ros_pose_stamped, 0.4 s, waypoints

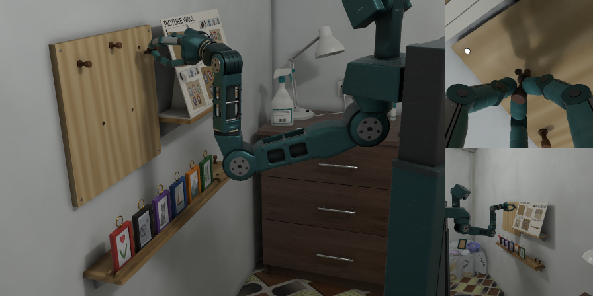R 566 299 1285, 89 46 -2, -41 77 -50, 9, tips 0 -12 152, 11 7 152, -11 7 151. Base. Camera -629 1132 1473, 71 -63 -32, -67 -74 -4
pose: {position: {x: 0.5664, y: 0.2993, z: 1.2854}, orientation: {x: -0.341, y: 0.627, z: -0.016, w: 0.700}}
gripper: {position: 0.0087}
thumb: {thumb_x: 0.0000, thumb_y: -0.0117, thumb_z: 0.1519}
index: {index_x: 0.0114, index_y: 0.0066, index_z: 0.1516}
middle: {middle_x: -0.0114, middle_y: 0.0066, middle_z: 0.1513}
base: {forward: 0.0000, left: 0.0000, turn_left: 0.000}

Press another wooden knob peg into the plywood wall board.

pose: {position: {x: 0.5804, y: 0.3027, z: 1.2874}, orientation: {x: -0.341, y: 0.627, z: -0.016, w: 0.700}}
gripper: {position: 0.0000}
thumb: {thumb_x: 0.0000, thumb_y: 0.0005, thumb_z: 0.1452}
index: {index_x: -0.0025, index_y: -0.0034, index_z: 0.1436}
middle: {middle_x: 0.0022, middle_y: -0.0025, middle_z: 0.1434}
base: {forward: 0.0001, left: 0.0000, turn_left: 0.000}
